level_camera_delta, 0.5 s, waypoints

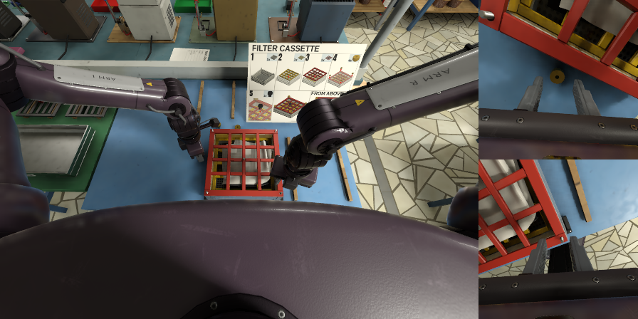R 142 538 170, 0 100 0, 95 0 -32, 33. L -156 615 311, 0 100 0, 36 0 -93, 44. Base. Camera 669, 0 91 42, 100 0 0

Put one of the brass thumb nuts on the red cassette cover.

R500501500500500500500 L498540501501497500500 B500500500
